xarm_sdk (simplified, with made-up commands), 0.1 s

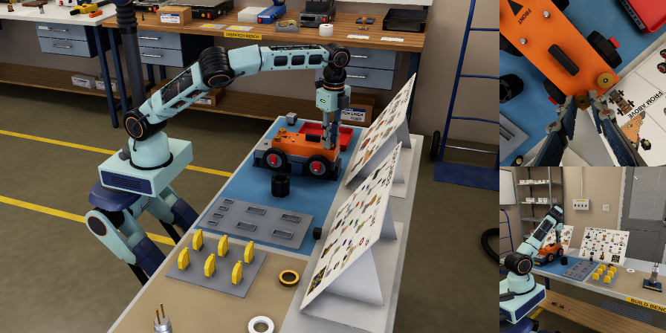R 613 170 142, 0 0 -100, 47 88 0, 23. Base. Camera 883 -1155 848, -33 79 -51, 93 37 -3
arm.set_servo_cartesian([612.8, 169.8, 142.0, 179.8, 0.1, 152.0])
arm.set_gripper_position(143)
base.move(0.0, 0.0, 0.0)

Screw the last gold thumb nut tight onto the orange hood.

arm.set_servo_cartesian([612.9, 170.9, 140.0, 180.1, -0.3, 123.5])
arm.set_gripper_position(2)
base.move(0.1, 0.0, 0.0)
